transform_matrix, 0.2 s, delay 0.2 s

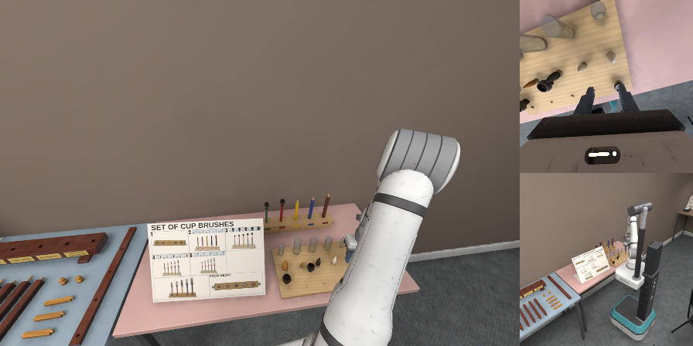R 371 -328 105, -1 1 -100, -30 -95 -1, 45. Base. Camera 10 131 819, 81 -18 -56, -22 -98 0
matrix: 0.954 -0.300 -0.005 0.371 -0.300 -0.954 0.012 -0.328 -0.009 -0.010 -1.000 0.105; gripper: 0.045
base: 0.000 0.000 0.000

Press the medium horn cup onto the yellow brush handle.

matrix: 0.954 -0.300 -0.010 0.338 -0.300 -0.954 0.008 -0.351 -0.012 -0.005 -1.000 0.070
